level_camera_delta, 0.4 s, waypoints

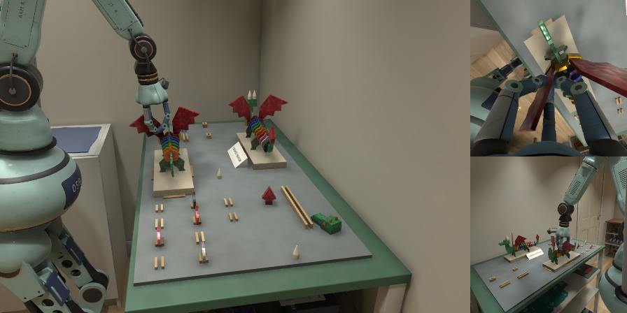R -240 379 1111, 8 99 7, 66 0 -75, 2, tips 0 -12 147, 5 5 145, -7 5 145. Base. Camera 514, 0 39 92, 100 -1 0

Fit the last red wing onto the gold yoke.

R506499499503499511498t500513494i488490491m511493493
